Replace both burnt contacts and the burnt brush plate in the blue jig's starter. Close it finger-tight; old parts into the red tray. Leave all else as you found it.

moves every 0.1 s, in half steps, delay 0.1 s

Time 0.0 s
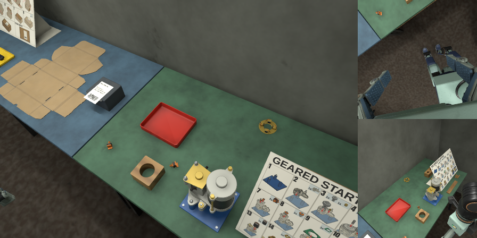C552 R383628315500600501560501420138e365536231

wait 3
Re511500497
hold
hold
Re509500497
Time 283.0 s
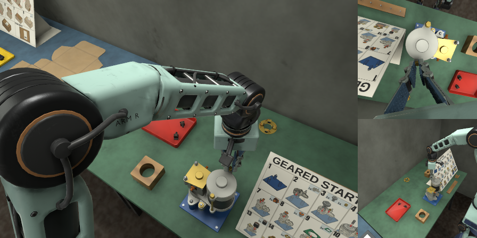C552 R519662334500600500401500511009e461546286

hold
R497500501500490500500
R497500501500454500500
R498500499502416501500
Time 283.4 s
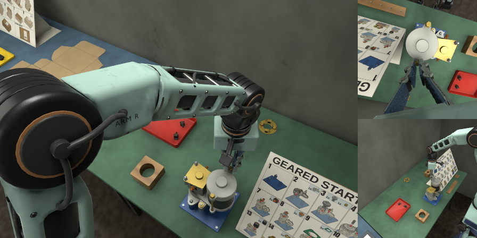C552 R519662334500600500400500504009e462546285

R500500500501392503500
R500500500499382502500
R499500502500380500500
R499500502502382501500
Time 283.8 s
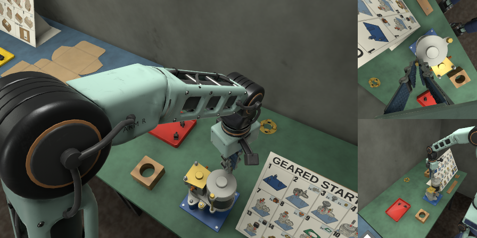C552 R518662333500600499429500430009e465545282

R501500503501382503500
R501500503501382503500
R501500503502382501500
R501500503502380501500
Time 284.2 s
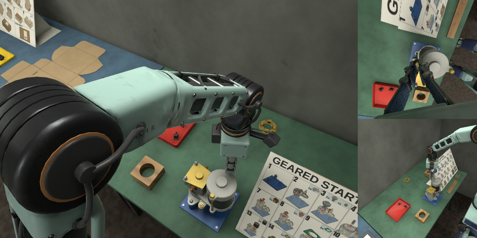C552 R518662333500600500498500400009e468545280

R501500504502380501500
R503500505501382503500
R501500504501380503500
R500500506502380501500
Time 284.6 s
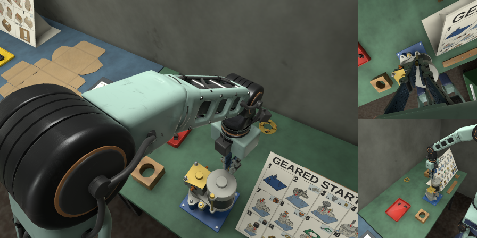C552 R518662333500600500577500436009e471545277

R500500506502382501500
R500500506502380501500
R500500506504382501500
R498500506503380503500
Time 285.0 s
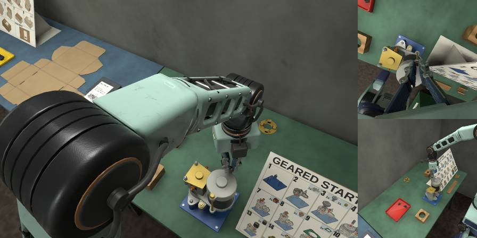C552 R519662333500600499595500531009e475545274

R498500508501380503500
R498500506502380501500
R496498505504382501500
R496498505501382503500
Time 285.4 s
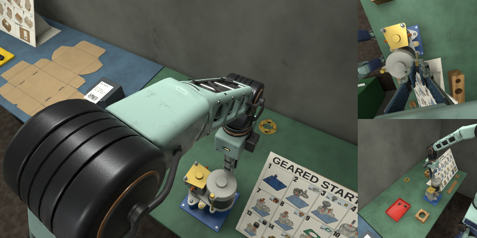C552 R519662333500600499536500593009e478545271

R496498505501388503500
R496498505502406501500
R497498503502444501500
hold
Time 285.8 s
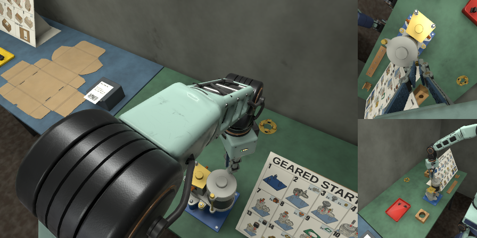C552 R519662333501600499462501593009e481546269

R497498503501498503500
hold
hold
R500500500500500500500
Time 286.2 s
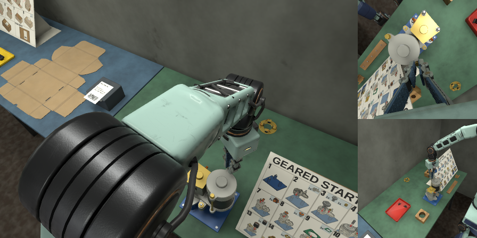C552 R519662333500600500459500591009e481546269

hold
hold
hold
R500500500500500500507
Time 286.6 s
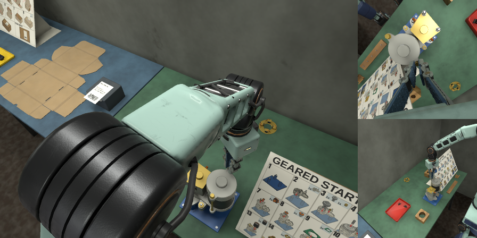C552 R519662333500600500459500591009e481546269

hold
hold
hold
R500500500500506500500
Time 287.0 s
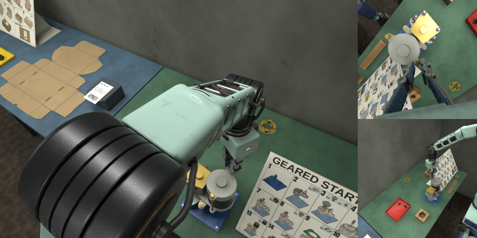C552 R519662333500600500459500591016e481546269

R497500501500540500500
R497500503500578500500
R497500503500602500500
R499498502501614498500
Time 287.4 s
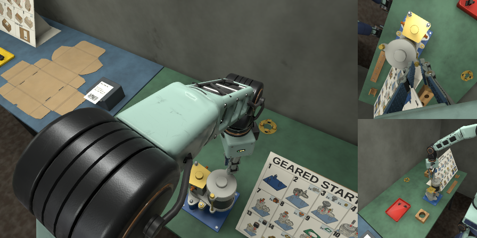C552 R518662334500600500508500600016e479546271

R500498500498618499500
R498500499498620499500
R500502500498620499500
R500500500498620499500
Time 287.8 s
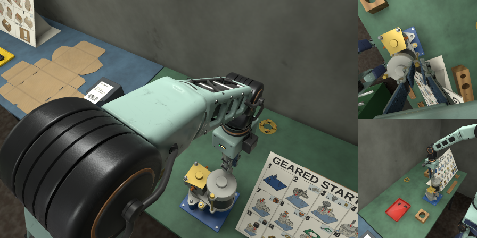C552 R518662334500600500576500565016e476545273

R500500500500620500500
R500500500501620498500
R501500498498618499500
R500500500498618499500
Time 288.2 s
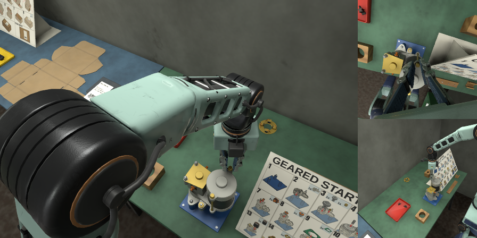C552 R518662334500600500596500471016e472545276

R500500500498620499500
R498500499498620499500
R500500500498620499500
R500500500501618498500
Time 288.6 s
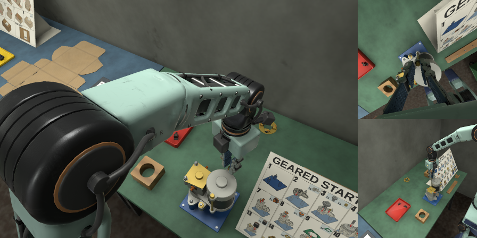C552 R518662334500600500537500407016e469545279

R500500500501620498500
R500500500498618499500
R500500500498620499500
R500500500498618499500
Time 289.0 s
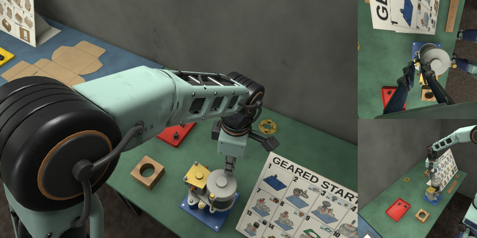C552 R518662334500600500461500408016e467545281

R500500500501620498500
R500500500501618498500
R500500500498612499500
R500500500498600499490
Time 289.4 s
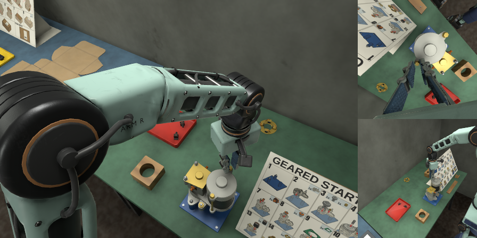C552 R518662334500600500402500483016e463546284

R500500500500562500500
R500500500500522500500
R498500499500504500500
R498500499500496500500
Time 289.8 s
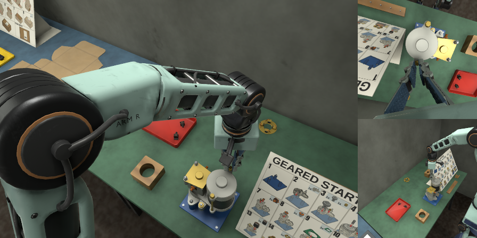C552 R519662334500600500401500511009e462546285

R498500499500462500500
R498500499500422500500
R498500499500396500500
R500500500501384503500
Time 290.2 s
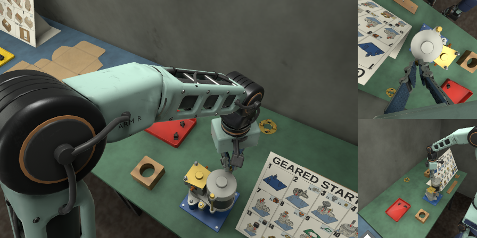C552 R518662334500600500408500462009e463546283

R500500500501382503500
R502500501502382501500
R502500501502382501500
R502500501500380500500
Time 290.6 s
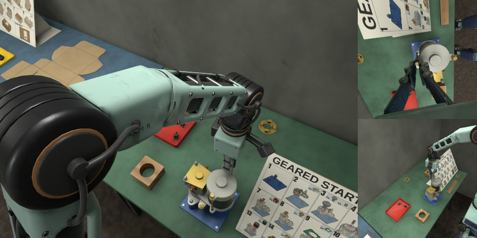C552 R518662333500600500460500408009e466545281

R503500503500380500500
R503500503502382501500
R503500505501380503500
R503500505502380501500
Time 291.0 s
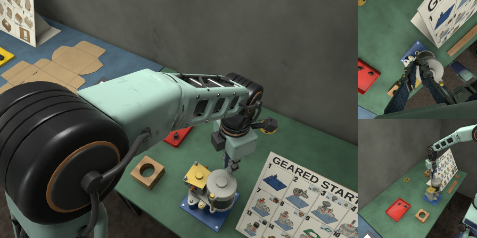C552 R518662333500600499557500418009e470545278

R502500507502380501500
R502500507502382501500
R502500507502380501500
R499500508504380501500
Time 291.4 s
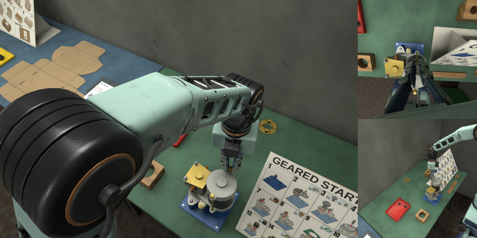C552 R519662333500600499600500493009e473545275

R499500508503380503500
R498500508501380503500
R498500508502382501500
R496500507504380501500
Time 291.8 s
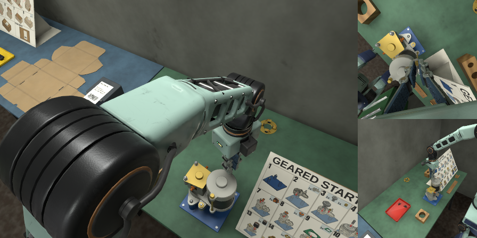C552 R519662333500600499575501566009e476545273

R496500507503380503500
R496500507501382503500
R494500504502388501500
R494500504504400501500
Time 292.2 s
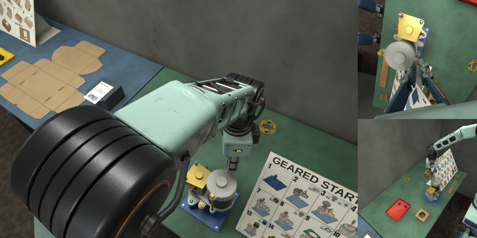C552 R519662333501600499487501599009e480546270

R494500504501436503500
hold
R495500503
hold
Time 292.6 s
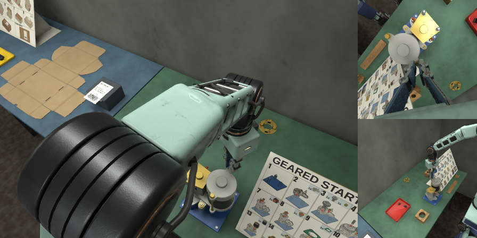C552 R519662333501600500459501591009e481546269

R500500500500500500500
hold
hold
hold
R500500500500500500507
